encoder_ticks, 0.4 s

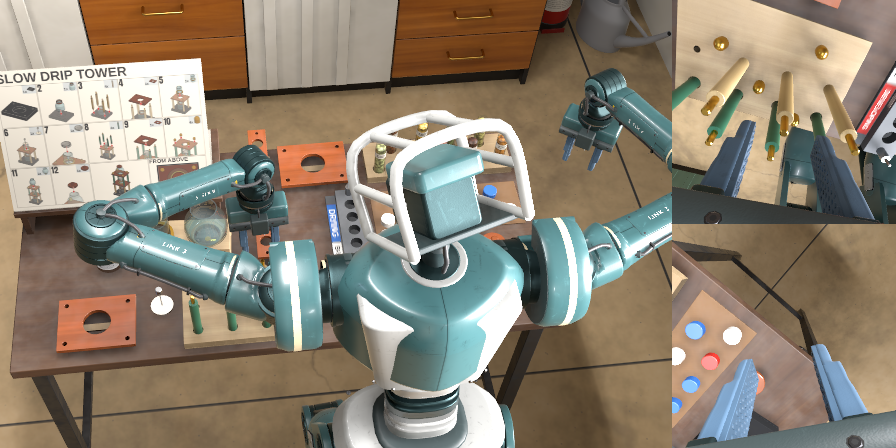R joints 110 72 -113 98 -85 85 -121, 438 -418 220, -1 0 -100, -58 -81 0, 44. L joints 111 69 -116 133 -81 84 65, 298 256 205, -15 -1 -99, 7 -100 0, 46. Torso joints 408. Base. Camera -739 278 1708, 58 -9 -81, -12 -99 3
3295,2872,760,3158,1084,3016,672,44,3308,2829,729,3561,1126,3000,2792,46,408,0,0,2048

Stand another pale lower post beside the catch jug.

3295,2872,760,3157,1084,3016,672,44,3245,2829,700,3574,1051,2948,2810,46,408,0,0,2048
